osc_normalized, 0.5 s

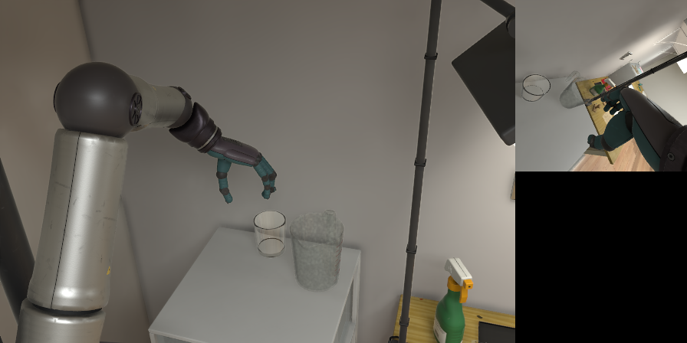R 209 527 282, 10 -13 -99, 93 36 5, 67, tips 15 10 125, 21 102 126, 4 82 125, -12 82 122, -27 82 109. Camera 403 -401 883, -15 85 -50, 99 14 -6

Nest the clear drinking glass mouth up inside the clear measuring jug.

[-0.060, 0.496, -0.410, -0.102, -0.048, 0.239, -0.08, 0.000, 0.055, 0.000, 0.000, 0.000, 0.000, 0.000, -0.042, 0.000, 0.000, -0.048, 0.000, -0.001, -0.046, 0.000]
